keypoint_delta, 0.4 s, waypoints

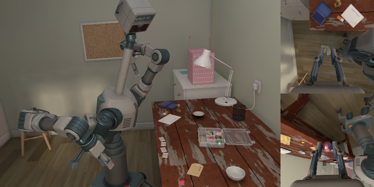R -172 561 811, 35 89 29, -72 6 70, 31. L -55 405 1693, 27 95 16, 0 17 -99, 22. Base. Camera 731, -2 32 95, 100 7 0

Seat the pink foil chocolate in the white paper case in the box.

R500499501496501504503500497 L500500502499500503499502494 B517424423
